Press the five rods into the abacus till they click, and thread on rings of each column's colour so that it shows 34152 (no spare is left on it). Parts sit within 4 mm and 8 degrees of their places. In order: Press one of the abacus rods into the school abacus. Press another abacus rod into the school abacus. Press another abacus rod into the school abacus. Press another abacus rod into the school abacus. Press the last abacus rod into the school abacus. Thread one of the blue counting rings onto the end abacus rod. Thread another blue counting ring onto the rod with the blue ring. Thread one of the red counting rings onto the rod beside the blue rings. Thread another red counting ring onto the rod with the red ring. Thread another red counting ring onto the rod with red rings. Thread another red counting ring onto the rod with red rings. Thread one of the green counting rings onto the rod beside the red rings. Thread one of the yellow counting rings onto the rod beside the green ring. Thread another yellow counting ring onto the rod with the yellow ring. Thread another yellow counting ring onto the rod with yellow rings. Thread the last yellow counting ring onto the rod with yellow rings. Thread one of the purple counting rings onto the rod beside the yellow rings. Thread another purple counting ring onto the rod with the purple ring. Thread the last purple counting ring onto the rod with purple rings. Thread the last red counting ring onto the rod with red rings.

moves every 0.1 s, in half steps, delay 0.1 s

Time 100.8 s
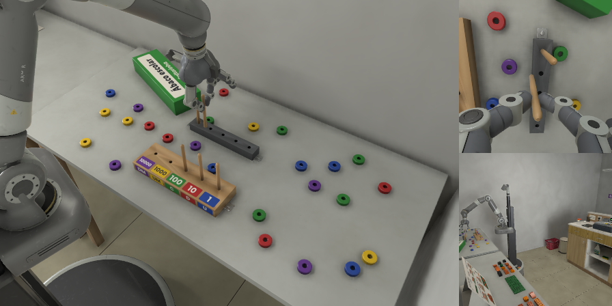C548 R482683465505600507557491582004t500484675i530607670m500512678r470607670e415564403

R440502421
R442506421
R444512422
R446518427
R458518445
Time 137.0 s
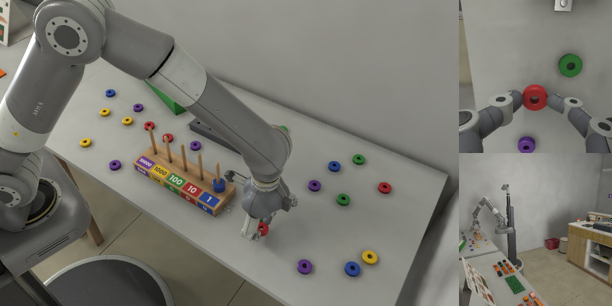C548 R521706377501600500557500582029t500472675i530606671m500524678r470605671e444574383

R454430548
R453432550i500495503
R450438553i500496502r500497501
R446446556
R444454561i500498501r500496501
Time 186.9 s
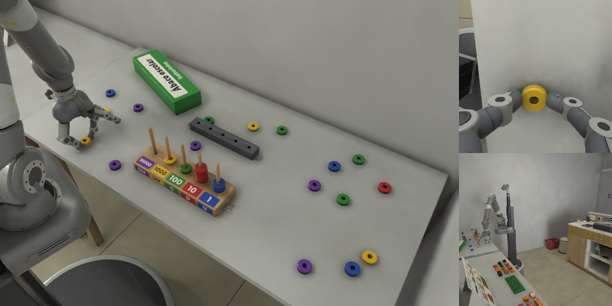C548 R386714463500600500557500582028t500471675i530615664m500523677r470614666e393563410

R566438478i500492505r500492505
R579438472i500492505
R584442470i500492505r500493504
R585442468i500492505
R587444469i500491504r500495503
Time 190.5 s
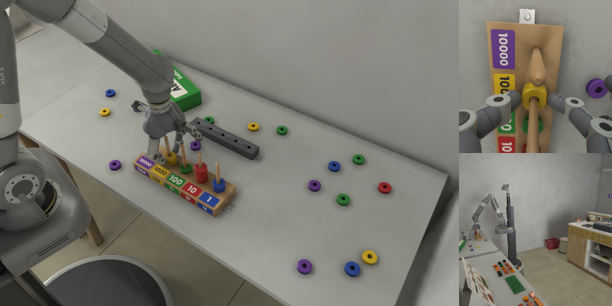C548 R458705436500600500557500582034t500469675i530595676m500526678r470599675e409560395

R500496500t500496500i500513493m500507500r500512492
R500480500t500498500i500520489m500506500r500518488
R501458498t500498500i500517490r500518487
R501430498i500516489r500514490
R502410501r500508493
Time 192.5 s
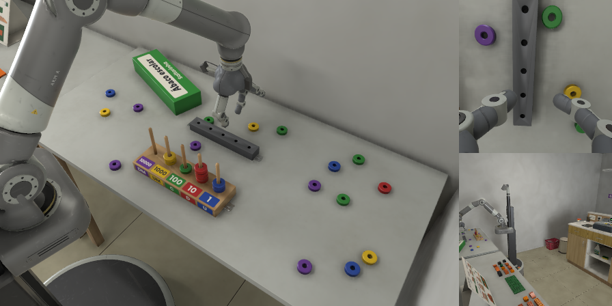C548 R506697468499600499557501582046t500464676i530625657m500534678r470624657e435580419

R565550547
R553538535
R534524523
R515512511
R505504504
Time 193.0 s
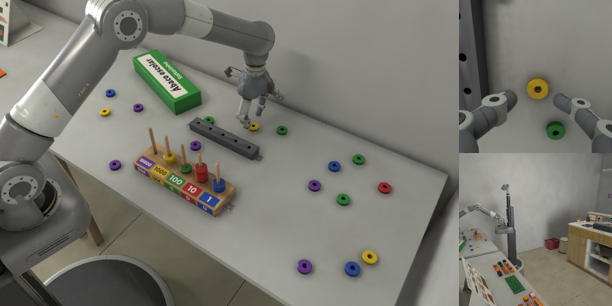C548 R521709479500600500557501582046t500464676i530625657m500534678r470624657e448598428

hold
hold
R498512499
R498524499
R498532499
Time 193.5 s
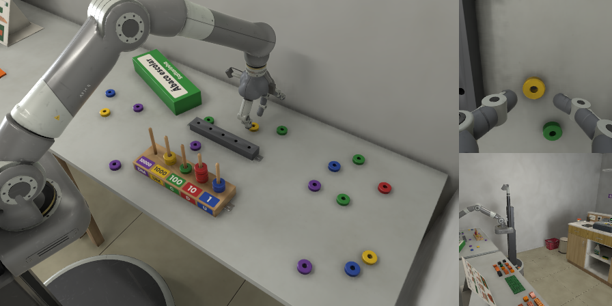C548 R522710479500600500557500582046t500464676i530625657m500534678r470624657e448599428

R500530500t500504500m500497500
R500522500m500496500
R500512500t500504500m500496500
Rt500504500m500496500
R500502500t500504500m500496500
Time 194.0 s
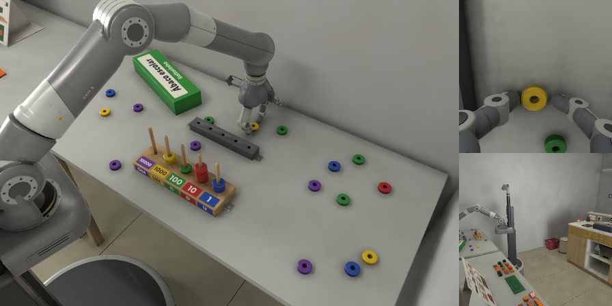C548 R521717479500600500557500582040t500467675i530625657m500530678r470624657e449601429

Rt500504500m500496500
Rt500504500m500496500
Rt500504500m500496500
Rt500502499m500497499
Rt500508498i500496503m500487496r500497502
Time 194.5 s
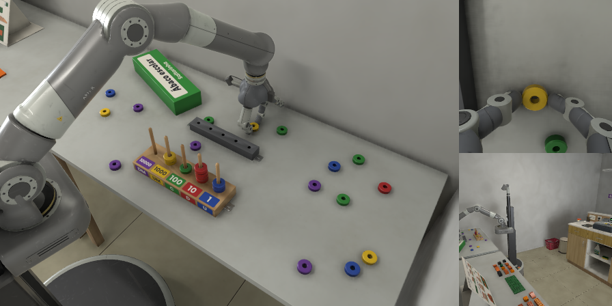C548 R521717479500600500557500582032t500470676i530625657m500526678r470624657e449601429

Rt500515495i500493506m500478492r500493506
R500500500t500517494i500493506m500476490r500493506
R498482499t500518494i500492506m500476491r500492506
R492462494i500492506r500492506
R468444478i500492506r500492506
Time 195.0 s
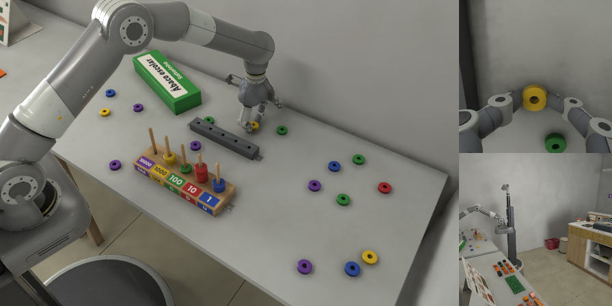C548 R521714479500600500557500582028t500472675i530615665m500524677r470615665e449601429

R445438460i500492505r500492505
R431436452i500492505r500493505
R428440448i500493504
R427442447i500492504r500496502
R427442447r500501499
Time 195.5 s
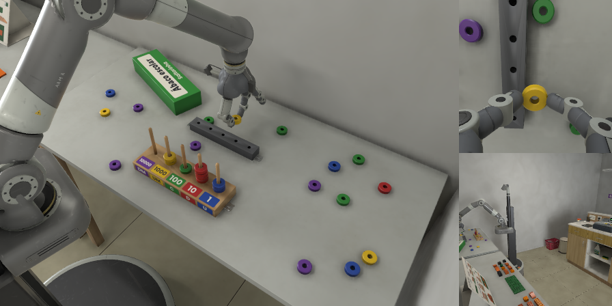C548 R505698468501600501557499582028t500472675i530604672m500524677r470606672e436581419

R425442447i500494503r500502499
R425446447i500495502r500498501
R424450444r500497501
R422454443i500497501r500499500
R421462441r500498501
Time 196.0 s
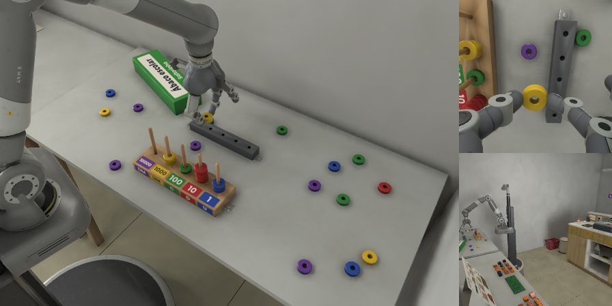C548 R483683453501600501557498582028t500472675i530595676m500524677r470603673e417564403

R417470439r500495502
R415478438
R420488443
R442504458r500496502
R465516475
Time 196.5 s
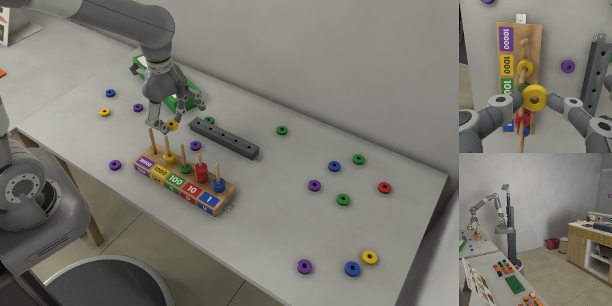C548 R461677438501600501557498582028t500472675i530594676m500524677r470598675e398556383

R485514489
hold
hold
hold
R502508501
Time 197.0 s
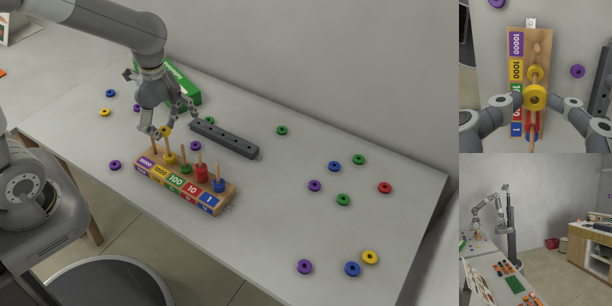C548 R458679436500600500557500582028t500472675i530594676m500524677r470595676e396556380

R502518501
R502520501
R502520501
R501528498
R500538500
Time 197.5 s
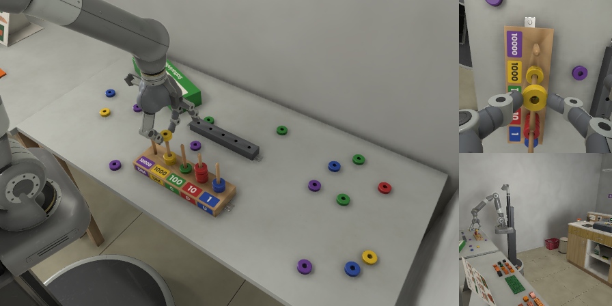C548 R458684436500600500557500582028t500472675i530594676m500524677r470595676e398556383

R500554500
R500564500
R500558500
R498544499t500512496m500481493
R499526497t500504499m500493498
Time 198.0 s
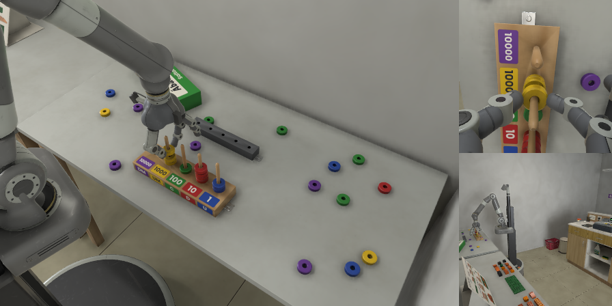C548 R458699436500600500557500582028t500472675i530594676m500524677r470595676e405558391

R500510500t500499500m500501500
R500502500t500498500m500502500
Rt500497500m500503500
R500500500t500496500m500503500
hold
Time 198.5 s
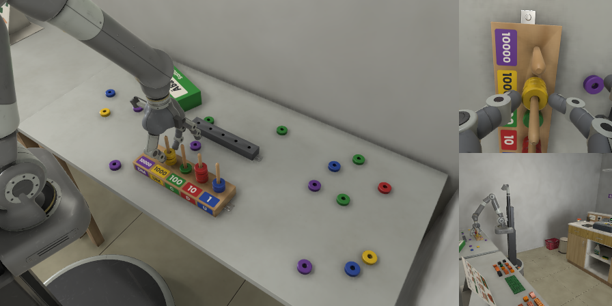C548 R458701436500600500557500582035t500469675i530594676m500527678r470595676e407559393

R500496500t500496500i500513494m500505500r500512493
R500480500i500517491m500505500r500519490
R500458500i500517490r500520488
R500430500t500498500i500516489r500516489
R503408497i500514490m500501500r500506495
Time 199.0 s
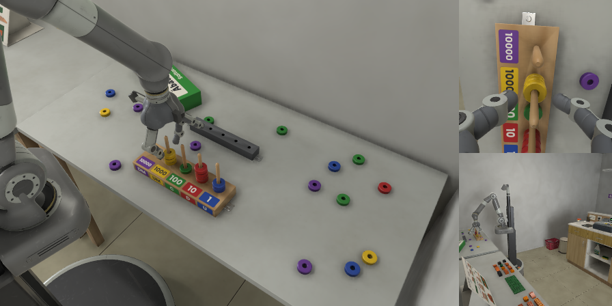C548 R458695436500600500557499582045t500465675i530612667m500533678r470614666e404558390

R523410486498496499500i500510492r500506495
R548426474498492499500r500506495
R573458461497490501500i500502498r500506495
R587488452498492499500i500503497
R593502448498492499500
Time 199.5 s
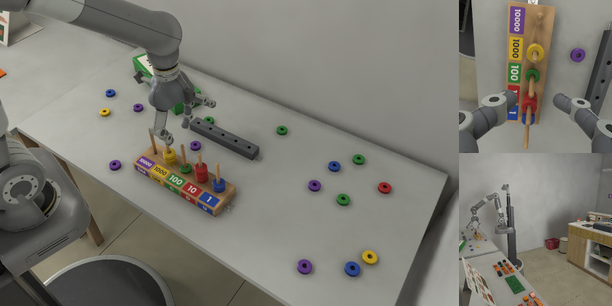C548 R470676429501600500552500586046t500464675i530622659m500534678r470624658e398556381

R593502448498492499500
R593506448499492497500i500504496
R593510448499492497500
R593514450499492497500
R591518449500492496500
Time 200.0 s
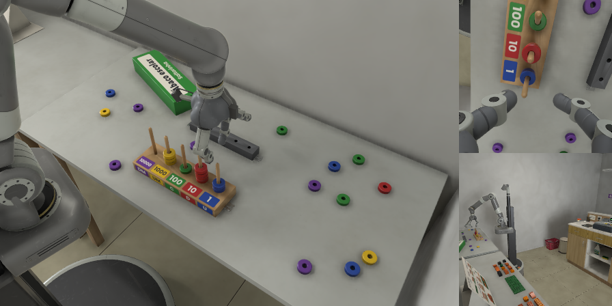C548 R496678414502600499545500589047t500464675i530622659m500534678r470624657e412559388

R589522448500492496500e560524523
R589526448499492497500
R589530453499492497500
R590532451500492496500
R588530450500492496500
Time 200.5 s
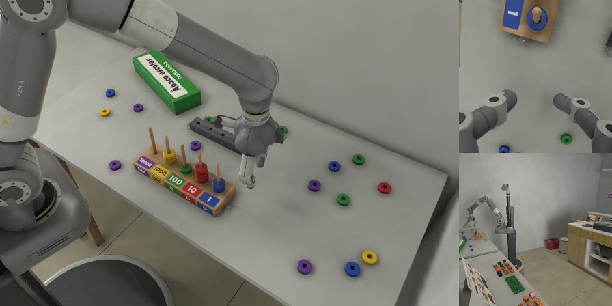C548 R521685400503600499537500593047t500464675i530622659m500534678r470624657e431567393

R587530452500492496500
R587532452500492496500
R588532450499492497500
R590532451499492497500
R589532453500492496500
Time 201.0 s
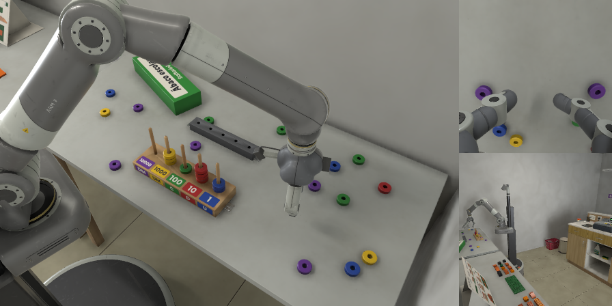C548 R546694385505600498530500595047t500464675i530622659m500534678r470624657e451580391

R587532452500492496500
R587530452500492496500
R589532453500492496500
R587532454500494496500
R578526459500494496500
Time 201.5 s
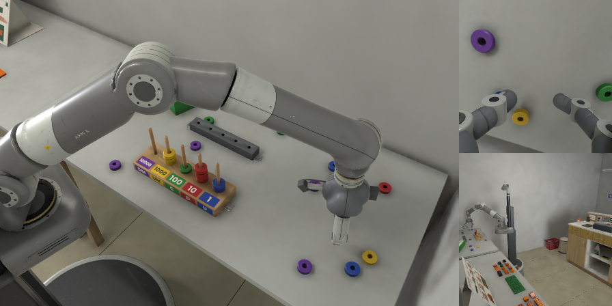C548 R570703371506600498523500597047t500464675i530622659m500534678r470624657e470601383

R570522462500494496500
R561520467500494496500
R550518473
R537512483501498498500
R519506491
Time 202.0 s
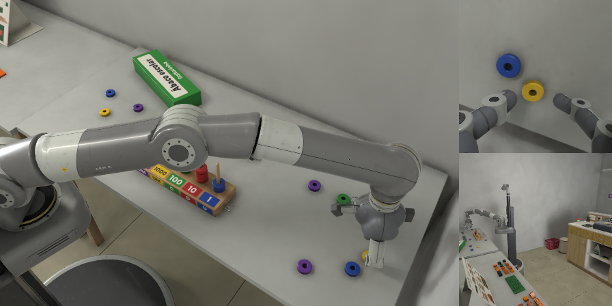C548 R586709362508600498518500598047t500464675i530622659m500534678r470624657e482627373

hold
hold
hold
R502512501
R499524502
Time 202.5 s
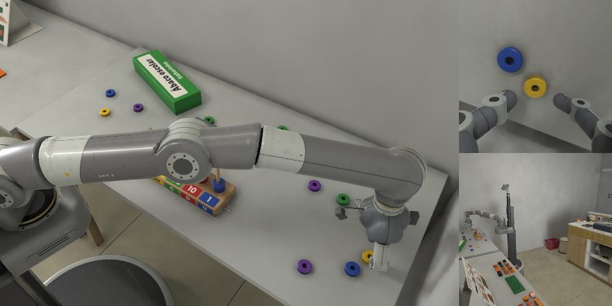C548 R588710361509600499517500598047t500464675i530622659m500534678r470624657e484634371

R499530502
R500528500t500503500i500503498m500496500
R500522500t500504500m500495500
R500514500
R500506500t500504500m500495500
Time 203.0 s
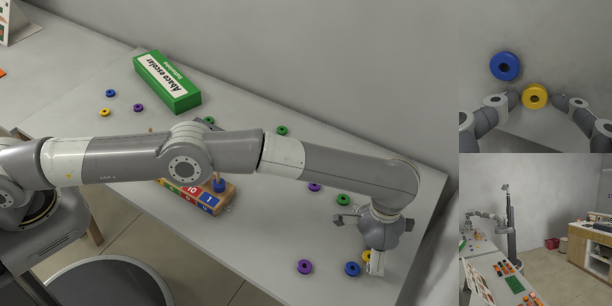C548 R588717361509600499518500598040t500466675i530624658m500530678r470624657e484636371

Rt500504500m500496500
Rm500496500
Rt500504500m500496500
Rt500504500m500496500
Rt500499500m500499500
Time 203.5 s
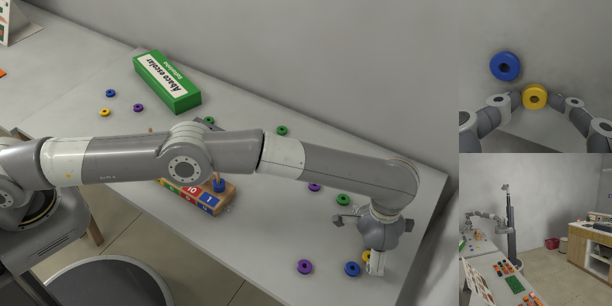C548 R588717361509600498517500598033t500469676i530625657m500526678r470624657e484637371

Rt500505499i500497503m500490497r500499501
Rt500512496i500493506m500481493r500495504
R499500502t500517495i500493506m500475490r500491507
R497484503i500492506m500477491r500492506
R493466506500502500500t500518495i500492506m500476491r500492506
R478462512500504500500i500492506r500492505
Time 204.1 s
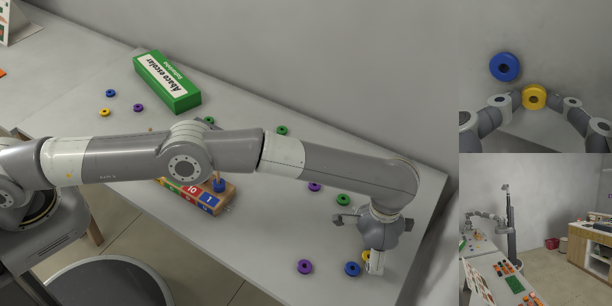C548 R588716361509600499517500598029t500471675i530617663m500523677r470616664e484635371

R464470519500504500500i500492505r500492505
R457474525500504500500i500492505r500492505
R449474528500506500500i500492505m500475490r500492505
R433472535500506500500i500492505r500492505e453406541
R421468543499506502500r500492504e445406544
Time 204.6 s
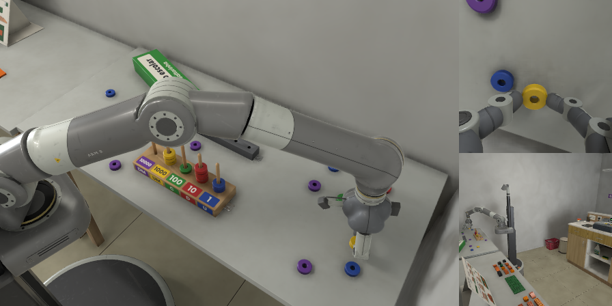C548 R578707367509600498522500598028t500471675i530605671m500523677r470605671e477612378

R415466547499508502500
R413468548499508502500
R411468547499508502500r500497501
R411468547501508503500
R413468548501508503500
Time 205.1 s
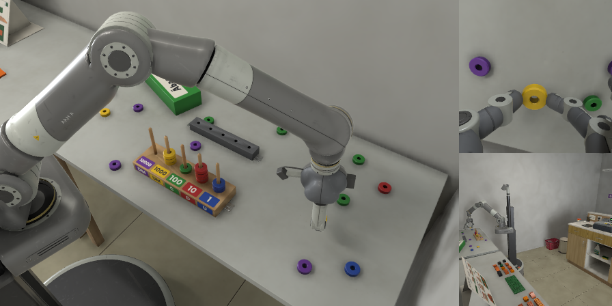C548 R555698380510599497529500596028t500471675i530599675m500523677r470596676e459587388

R413468548499508502500
R412468550498510504500
R413466548498510504500
R415468547499508502500
R413468548501508503500
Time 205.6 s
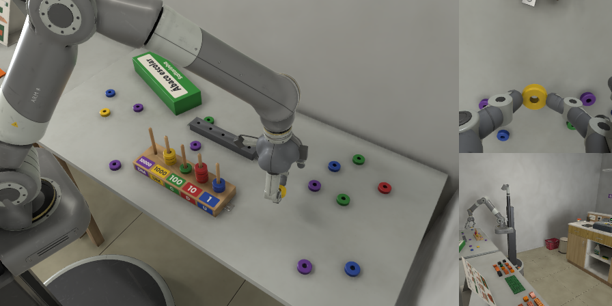C548 R531689394509600497537500593028t500471675i530599675m500523677r470595676e439571393

R413468548501508503500
R413468548499508502500
R413472548499508502500
R412474550499508502500
R412480550498508504500
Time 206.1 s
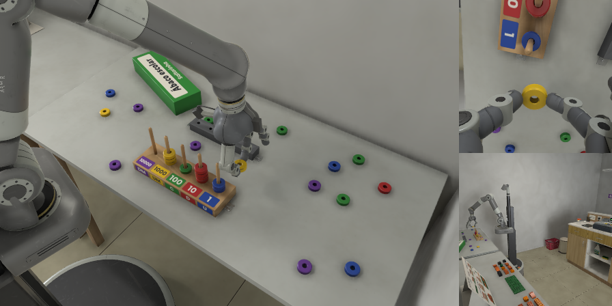C548 R506681408509599497544499590028t500471675i530599675m500523677r470595676e417561391

R412484550498508504500
R409488551499508502500
R409492551502508501500
R409496551501508503500
R409498551499508502500
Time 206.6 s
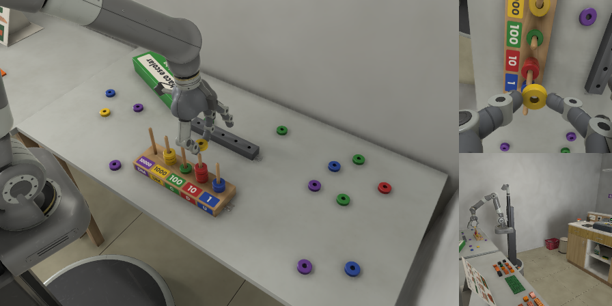C548 R481677422509600496551499586028t500472675i530599675m500523677r470595676e402557384

R412500550499508502500
R419502544501508503500
R444512531501506503500
R469516517
R488512508
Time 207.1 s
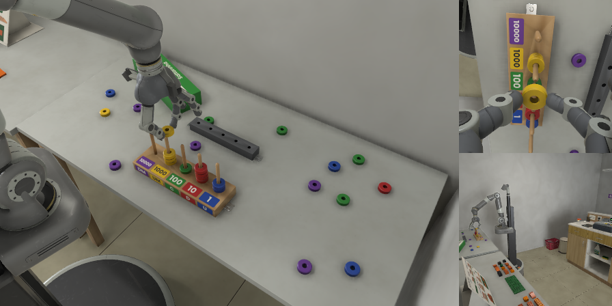C548 R460678434508600495557500582028t500472675i530599675m500523677r470595676e395555380

R497504501500500500500
hold
hold
R504506502
R504514502
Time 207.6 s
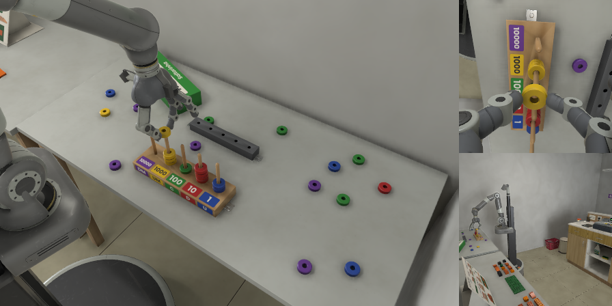C548 R458679435508600495557500582028t500472675i530599675m500523677r470595676e395556380

R504518502
R500518500
R500522500
R500528500
R500544500
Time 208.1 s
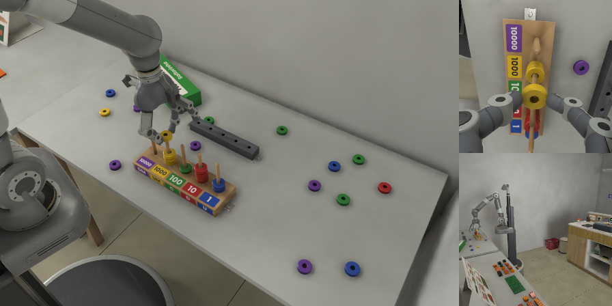C548 R458684436507600495557500582028t500472675i530599675m500523677r470595676e397556384

R500556500
R500552500
R500538500t500512496m500481494
R500520500t500504499m500493498
R500510500t500499500m500501500
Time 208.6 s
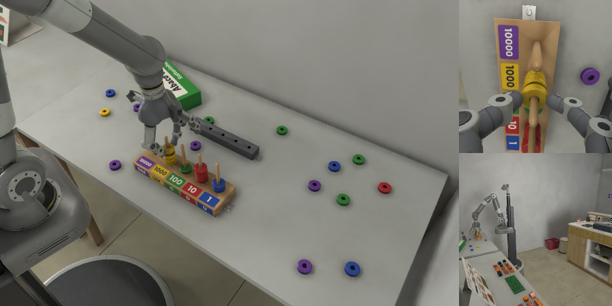C548 R458697436507600494557500582029t500471675i530599675m500523678r470595676e403558391

Rt500498500m500502500
Rt500497500m500503500
Rt500496500m500503500
Rt500496500i500512492m500505500r500514493
Rt500498500i500515491r500517491
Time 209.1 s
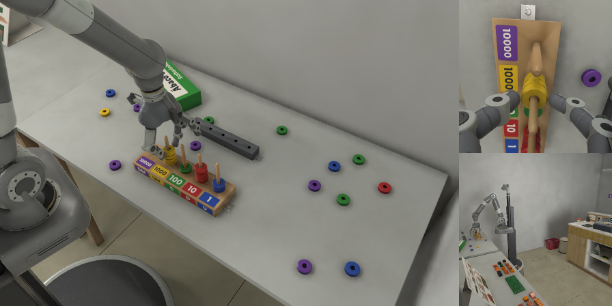C548 R458698436508600495557500582037t500467676i530600675m500528678r470595676e403558392

R500494500t500497500i500516490m500505500r500517490
R500480500i500514490m500504500r500516489
R500458500i500507494r500513490
R500432500500498500500i500505496r500509492
R496416505499490502500i500505496r500505496
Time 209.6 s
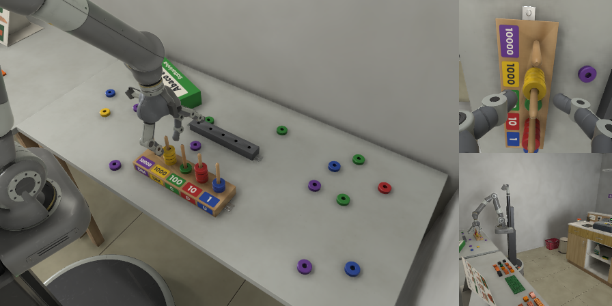C548 R458691436508600495557500582046t500464676i530618662m500534678r470621660e401557389

R486424522499478502500
R477446545498470504500i500504496r500501499
R463478567498466504500
R455504581500466504500i500502498r500501499
R452518584500468504500r500503497
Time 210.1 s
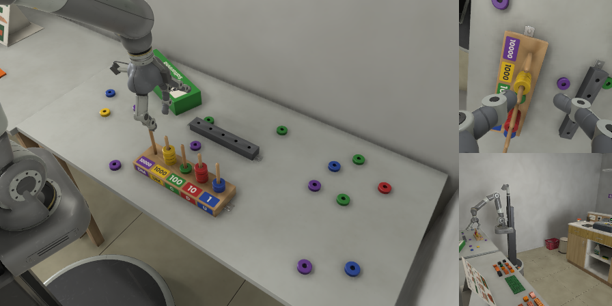C548 R452677447507600497535501594047t500464676i530624658m500534678r470621660e395556383

R454526585501468503500
R455534581501468503500r500504496
R454540578501470503500
R457544577503472503500e512520564
R458548574503472503500e511524567
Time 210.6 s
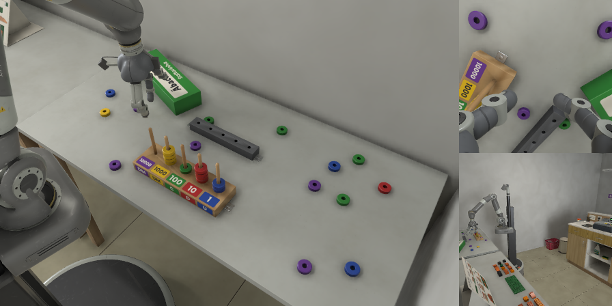C548 R439686470505600498505502600047t500464676i530625657m500534678r470622660e401559398

R458550574501470503500
R458550574503468503500
R460550574503468503500
R461550573501470503500
R459548572501470503500
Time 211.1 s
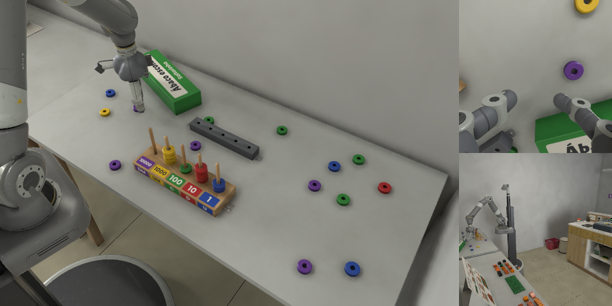C548 R428700491502600499476502597047t500464676i530625657m500534678r470622660e405567417

R461544566503474503500
R473534549503480503500
R485520531502486501500
R493508512
hold
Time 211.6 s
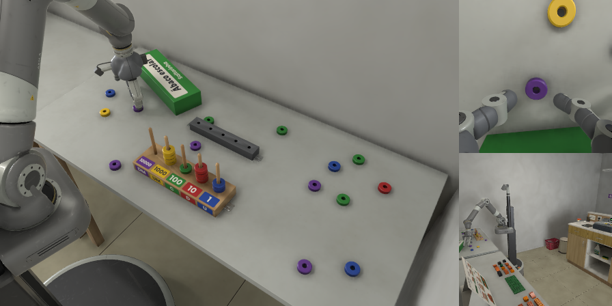C548 R420709505500600499457501590047t500464676i530625657m500534678r470622660e407576431

hold
hold
R502500501
hold
R502508501
R502520501
